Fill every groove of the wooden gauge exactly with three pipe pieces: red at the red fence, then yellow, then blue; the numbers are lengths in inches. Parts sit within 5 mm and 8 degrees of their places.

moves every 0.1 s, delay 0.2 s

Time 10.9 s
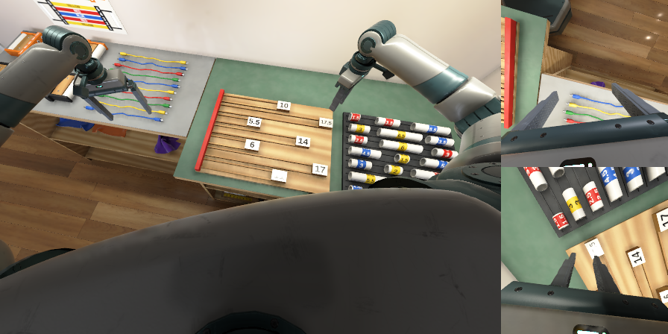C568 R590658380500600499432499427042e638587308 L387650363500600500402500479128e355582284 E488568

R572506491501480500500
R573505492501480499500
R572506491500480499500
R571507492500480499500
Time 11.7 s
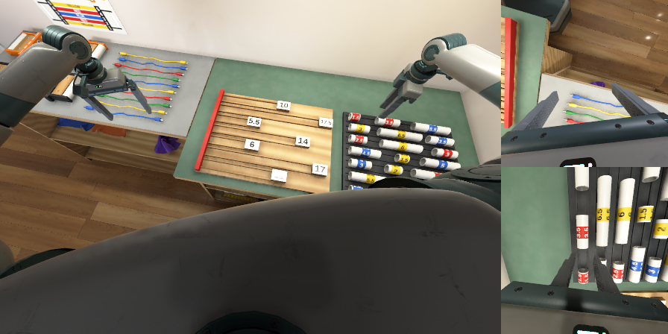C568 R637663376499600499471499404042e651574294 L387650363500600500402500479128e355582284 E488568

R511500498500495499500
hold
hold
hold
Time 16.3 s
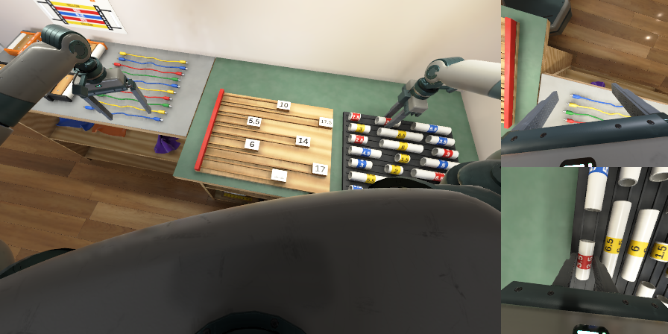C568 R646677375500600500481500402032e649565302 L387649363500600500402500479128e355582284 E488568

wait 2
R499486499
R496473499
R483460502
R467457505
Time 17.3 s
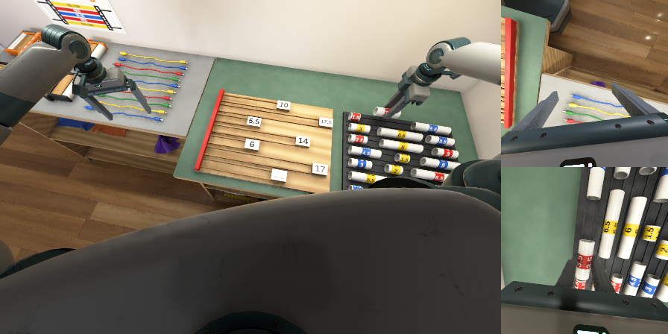C568 R632663378500600500481500402032e650561301 L387649364500600500402500479128e355582284 E488568

R427498513
R427499512
R427498513
R427498513
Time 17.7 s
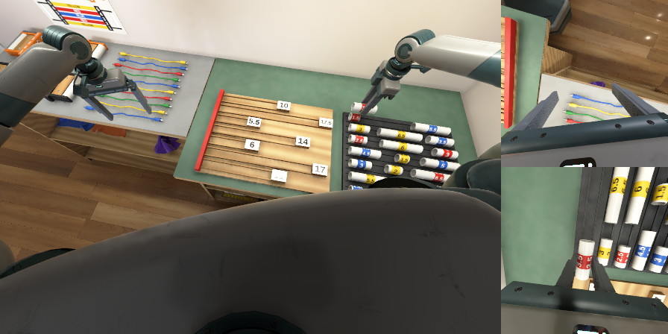C568 R608663382500600500481500402032e644564311 L387650363500600500402500479128e355582284 E488568

R427499513e465511540
R427499513e462511540
R427498513
R427498513
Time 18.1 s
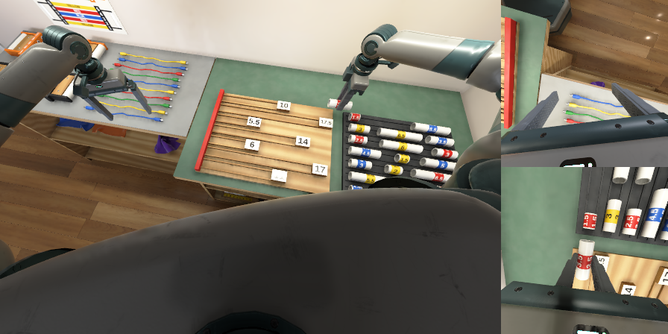C568 R584663387500600500480500402032e634568322 L387650363500600500402500479128e355582284 E488568

R427498513
R427499513
R427499513
R428499514e444509534
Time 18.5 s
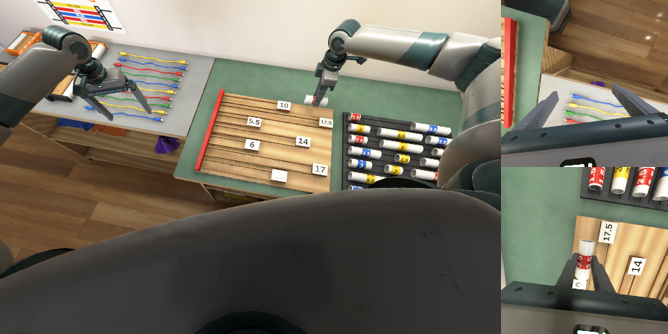C568 R560663392500600500481500402032e620573334 L387650363500600500402500479128e355582284 E488568

R428498513
R428498513
R427498513
R428499513
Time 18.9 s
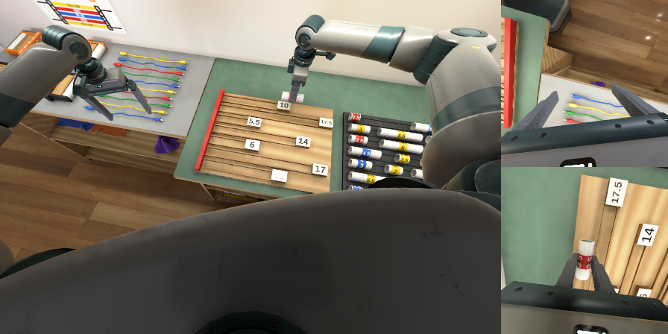C568 R537663396500600500481500402032e602575344 L387650363500600500402500479128e355582284 E488568

R428499513
R428499513e428504518
R428499513e425501515
R428499513
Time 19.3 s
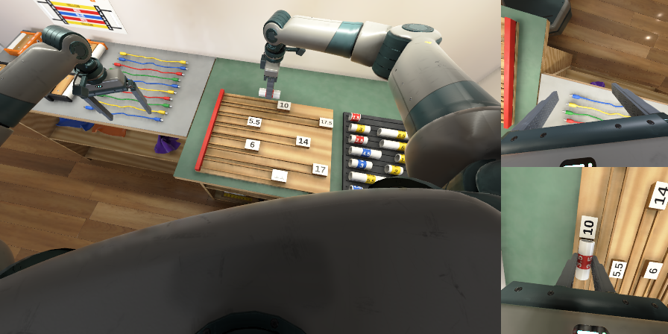C568 R513663401500600499481499402032e580578351 L387650363500600500402500479128e356582283 E488568

R429502513
R432506512
R444509510
R459510507
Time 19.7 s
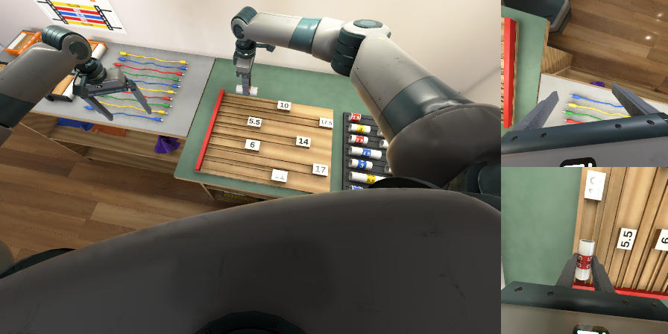C568 R489664406500600499481499402032e555578354 L387650363500600500402500479128e356582283 E488568

R478507504
hold
hold
hold
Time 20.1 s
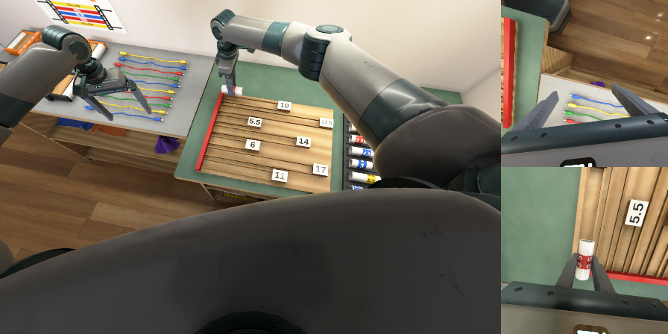C568 R478667408500600500481500402032e541580352 L387650363500600500402500479128e356582283 E488568

hold
hold
hold
hold
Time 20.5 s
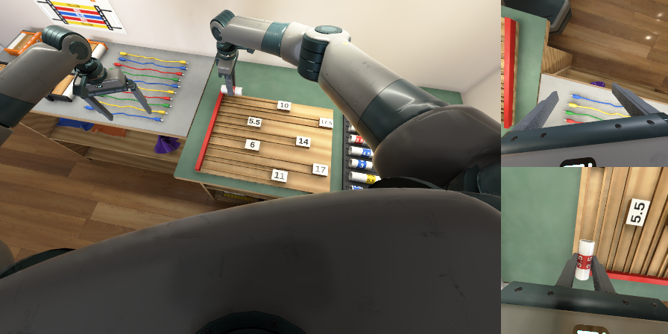C568 R478667408500600500481500402032e541580352 L387650363500600500402500479128e356582283 E488568

R502499499
R503499499
hold
R502499499
hold
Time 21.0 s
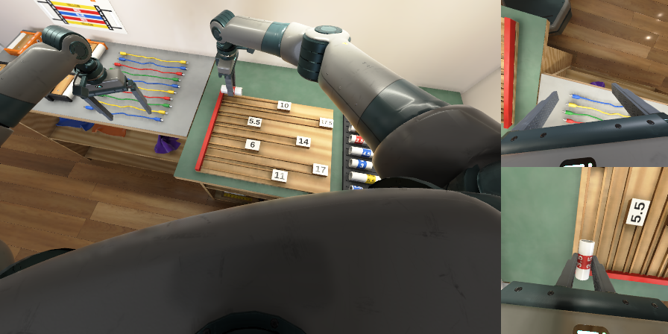C568 R478667408500600500481500402032e541580352 L387650363500600500402500479128e356582283 E488568

hold
hold
R501507498
R500515498
R500521497
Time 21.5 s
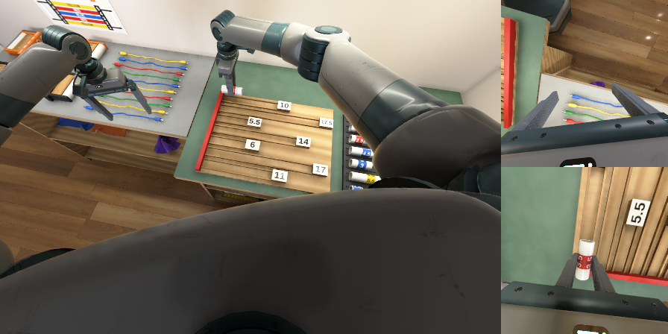C568 R478667408500600500481500402032e541580352 L387650363500600500402500479128e356582283 E488568

R500522498
R500519499
R500515499
R500509499
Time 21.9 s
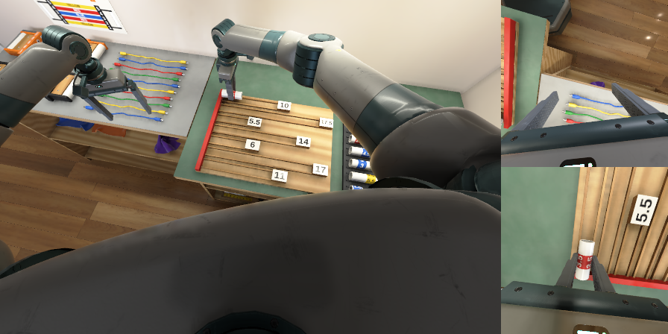C568 R478675408500600500481500402032e537584350 L387650363500600500402500479128e356582283 E488568

R500506499500500500510
hold
hold
hold
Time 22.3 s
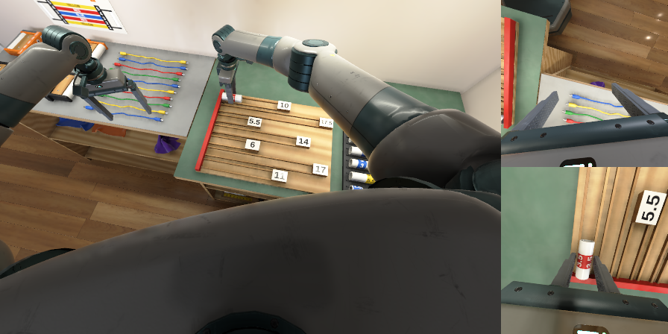C568 R477678408500600500481500402042e535586349 L387650363500600500402500479128e356582283 E488568

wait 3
R502499498
hold
R502498497
R502498498
R502498498
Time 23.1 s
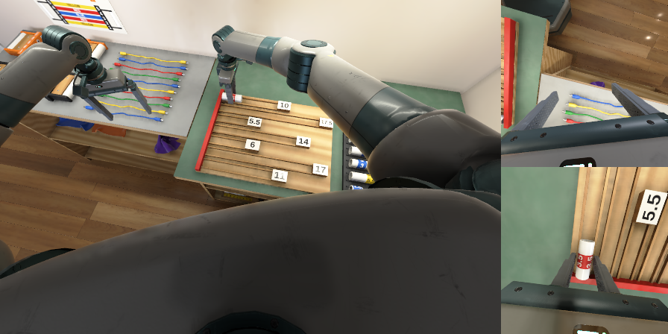C568 R477678408500600500481500402042e535586349 L387650363500600500402500479128e356582284 E488568

hold
hold
R502487498
R504474498e510486507
R516461495e532480513
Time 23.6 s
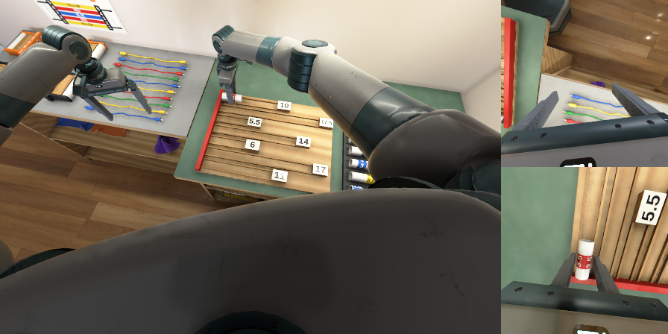C568 R478678408500600500481500402042e536585349 L387650363500600500402500479128e356582284 E488568

R531458490
R550466484500499500500
R561478481
R568490479
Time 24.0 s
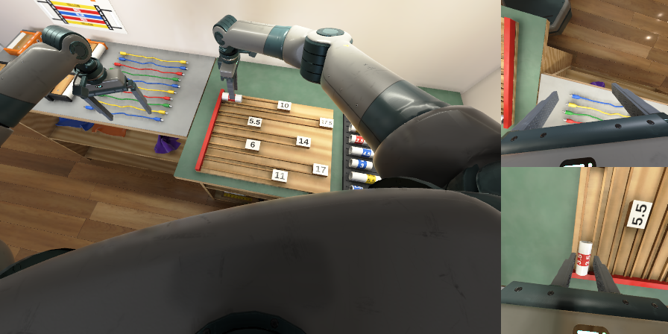C568 R483666406500600500481500402042e552579354 L387650363500600500402500479128e356582283 E488568

R570496478e572497493
R571499478
R571499478
R571499478
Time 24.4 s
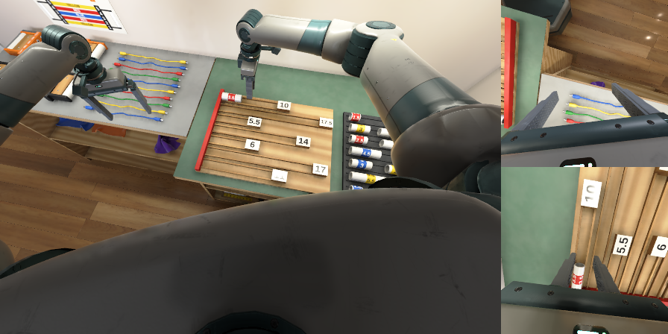C568 R504663400500600501482501402042e577577352 L387650363500600500402500479128e356582283 E488568

R570499478
R570499478
R570500477e558492474
R570499478
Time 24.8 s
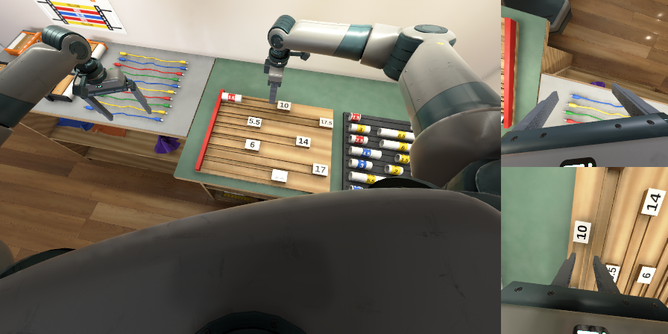C568 R527663393500600501482501402042e600577345 L387650363500600500402500479128e355582284 E488568

R570499478
R569499478
R569499478
R569499478
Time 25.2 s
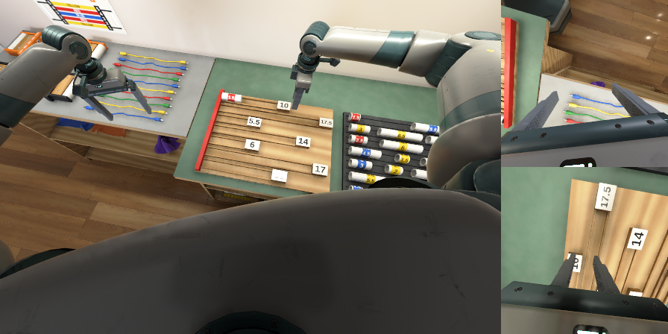C568 R550663386500600501482501402042e619573335 L387650363500600500402500479128e355582284 E488568

R569499479
R570499478
R569499478e537484462
R569499478e534483462
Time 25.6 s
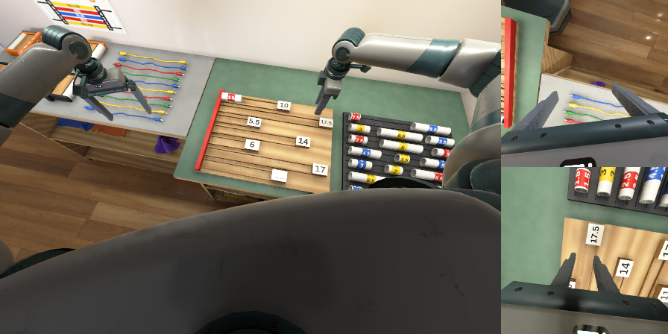C568 R573663380500600500482500402042e634569321 L387650363500600500402500479128e355582284 E488568

R568500478e531483462
R568503479e527485464
R565507480
R553509483
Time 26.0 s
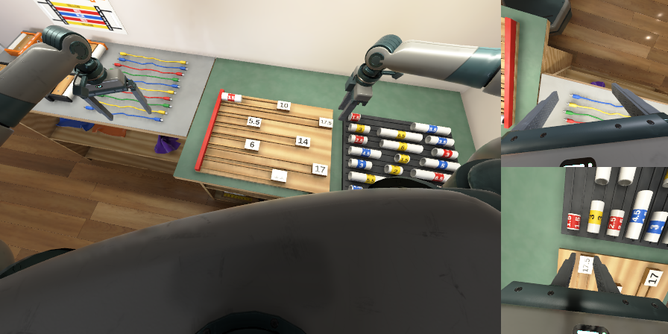C568 R596663373500600500482500402042e646563308 L387650363500600500402500479128e355582284 E488568

R539509487
R522506492
hold
hold
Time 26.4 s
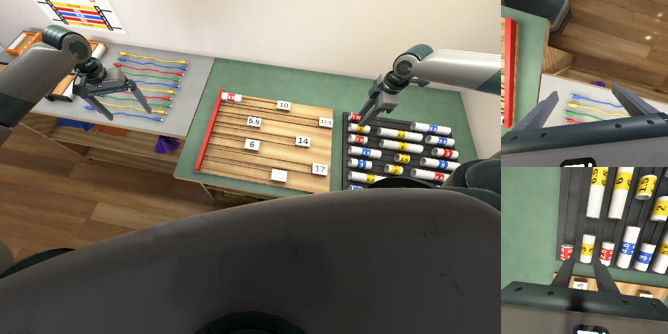C568 R613666368500600500482500402042e650561300 L387649363500600500402500479128e355582284 E488568

R500499499
hold
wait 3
R497499500
hold
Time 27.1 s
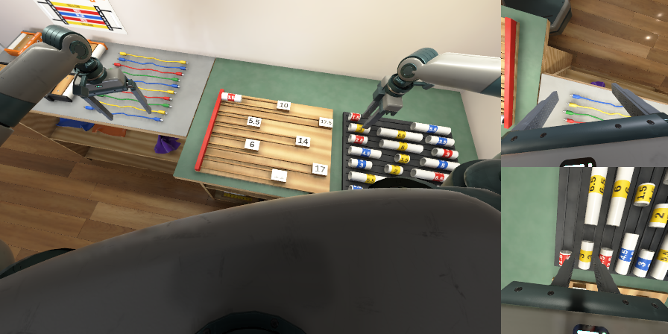C568 R615667367500600500482500402042e651561300 L387649363500600500402500479128e355582284 E488568

hold
hold
hold
R499508496
R498518494
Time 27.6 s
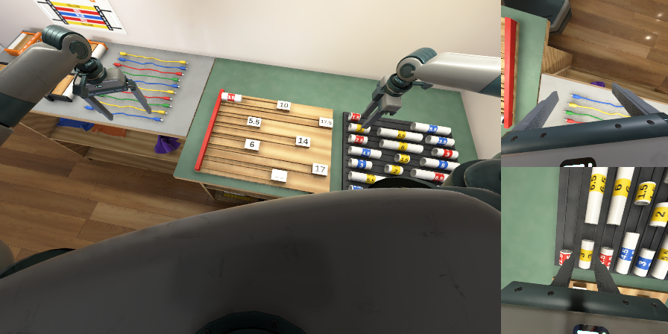C568 R614667368500600500482500402042e651561300 L387649363500600500402500479128e355582284 E488568

R498525494
R499526497
R500521498
R500515499
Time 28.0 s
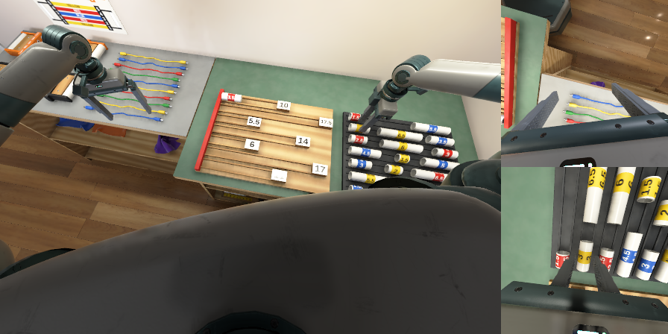C568 R614674366500600500482500402042e649563302 L387649363500600500402500479128e355582284 E488568

hold
hold
hold
R500499499500501500480
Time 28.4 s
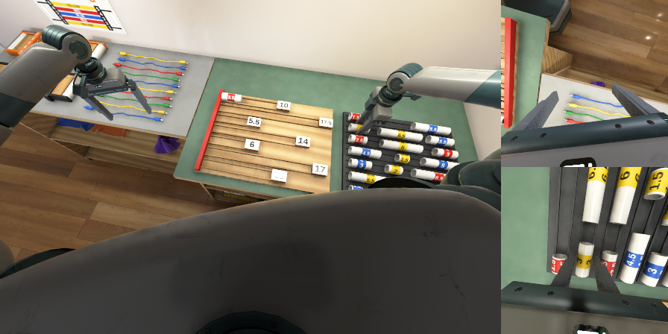C568 R614678366500600500482500402042e649565302 L387649363500600500402500479128e355582284 E488568

hold
hold
hold
hold
